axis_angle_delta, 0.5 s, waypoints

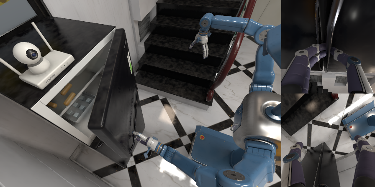R 522 -403 530, 0 0 -100, -86 50 0, 126, tips 0 -75 146, 12 74 147, -12 74 147. L 696 348 435, 100 -9 -1, 1 1 100, 6, tips 0 12 146, 12 -10 144, -12 -11 147. Camera 466 538 1221, 34 -49 -80, -89 -44 -11

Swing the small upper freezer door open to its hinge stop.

right position: 0.0 -0.1 -0.1; rotation: 0.72 -0.69 -0.05 0.1; index: 0.0 0.0 0.0
left position: -2.0 -1.4 0.1; rotation: 0.30 -0.43 -0.85 0.9; gripper: 2.5; thumb: 0.0 1.1 -0.1; index: 0.0 -1.3 0.2; middle: 0.0 -1.1 0.0
